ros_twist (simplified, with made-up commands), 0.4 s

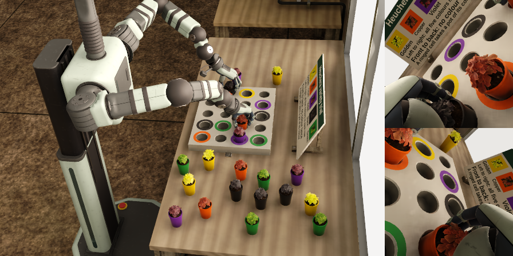R 522 152 53, 1 0 -100, 71 70 0, 38, tips 13 13 104, 18 64 105, 3 63 105, -10 58 102. L 450 367 55, 0 0 -100, -100 0 0, 38, tips 13 -12 105, 17 -62 106, 3 -63 105, -10 -57 102. Base. Camera 692 -1399 1370, -18 74 -65, 98 17 -8

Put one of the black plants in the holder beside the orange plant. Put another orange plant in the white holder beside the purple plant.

right_twist: {linear: {x: 0.000, y: 0.000, z: -0.005}, angular: {x: 0.00, y: 0.00, z: 0.00}}
right_gripper: {position: 0.038}
right_thumb: {thumb_x: 0.000, thumb_y: -0.025, thumb_z: 0.003}
right_index: {index_x: 0.001, index_y: 0.014, index_z: 0.002}
right_middle: {middle_x: 0.000, middle_y: 0.013, middle_z: 0.002}
right_ring: {ring_x: 0.000, ring_y: 0.000, ring_z: 0.000}
left_twist: {linear: {x: 0.001, y: 0.000, z: -0.004}, angular: {x: 0.00, y: 0.00, z: 0.00}}
left_gripper: {position: 0.037}
left_thumb: {thumb_x: 0.000, thumb_y: 0.025, thumb_z: 0.002}
left_index: {index_x: 0.001, index_y: -0.017, index_z: 0.002}
left_middle: {middle_x: -0.003, middle_y: -0.010, middle_z: 0.003}
left_ring: {ring_x: 0.000, ring_y: 0.000, ring_z: 0.000}
cmd_vel: {linear: {x: 0.000, y: 0.000}, angular: {z: 0.000}}
